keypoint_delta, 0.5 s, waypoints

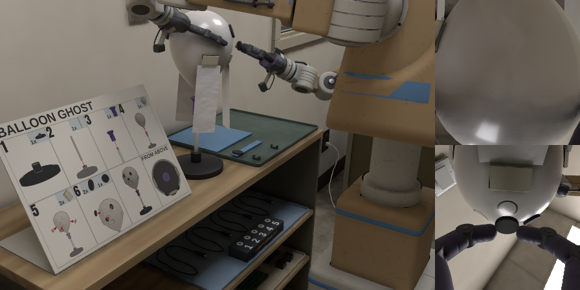R 63 220 1348, -83 -48 -29, 37 -7 -93, 19, tips 0 -19 131, 0 17 131. L -54 201 1289, 48 51 71, -82 0 57, 126, tips 0 91 135, 0 -88 137. Base. Camera 560, 0 36 93, 100 0 0

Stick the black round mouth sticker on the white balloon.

R475500492511491485501493515t500503498i500495498 L500501500499498501500499502t500496502i500504502 B500501500
